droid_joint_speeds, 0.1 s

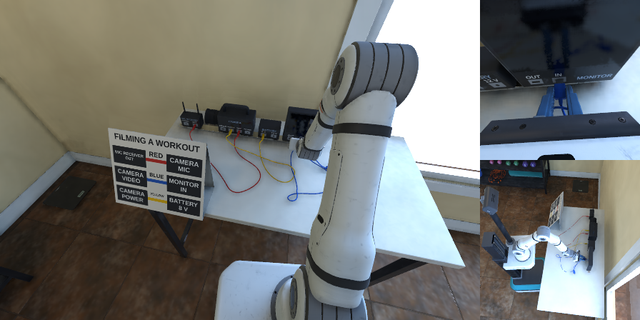R joints 6 35 123 4 -30 -2, 664 -73 901, 78 -12 -62, -15 -99 0, 19. Torso joints 491. Base. Camera 2 155 1520, 66 4 -75, 6 -100 0

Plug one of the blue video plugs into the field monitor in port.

[0.01, 0.05, -0.12, -0.01, 0.07, 0.00, 1.00, 0.000, 0.000, 0.000, 0.00]
